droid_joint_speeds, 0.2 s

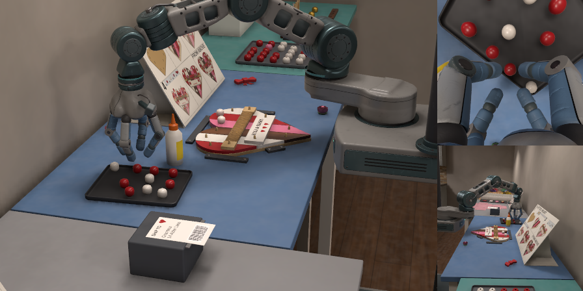R joints 16 -53 52 60 0 68 35, 626 257 65, 0 0 -100, 100 3 0, 38, tips 0 -29 157, 29 0 157, 0 28 157, -29 0 157. Torso joints 580. Base. Camera 2 1707 783, 25 -87 -41, -96 -27 -1

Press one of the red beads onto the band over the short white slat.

[0.00, 0.00, 0.10, 0.03, 0.00, -0.13, 0.01, 0.81, 0.000, 0.000, 0.000, 0.000, 0.000, 0.000, 0.000, 0.000, 0.000, 0.007, 0.000, 0.000, 0.000, 0.000, 0.000, 0.00]
